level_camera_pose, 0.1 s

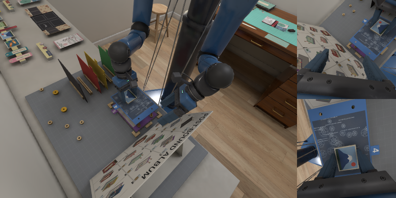R -47 568 405, 14 98 -16, -74 0 -68, 55. L 95 472 271, -63 76 -14, 18 32 93, 94. Base. Camera 670, 7 82 57, 100 -8 0
R488642351514598484426500432055 L524618318437576486518532593094 B500500500

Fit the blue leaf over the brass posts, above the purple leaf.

R489643350514598484426500432049
